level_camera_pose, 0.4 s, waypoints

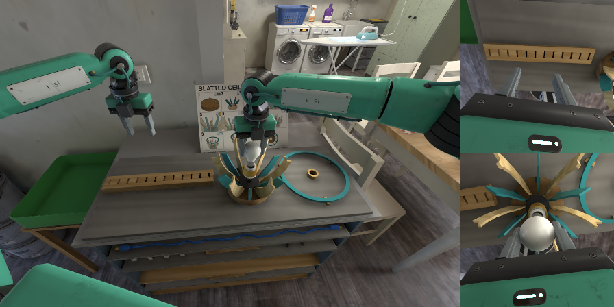R 70 403 452, 0 100 0, 99 0 13, 55. L -282 355 491, 0 100 -1, 100 0 -4, 58. Base. Head 14 42. Camera 603, 0 68 74, 100 0 0
R517601363500600500599500513055 L429589373500600499600500496058 B500500500 E500500

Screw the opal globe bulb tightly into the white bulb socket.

R518603363500600500599500513051
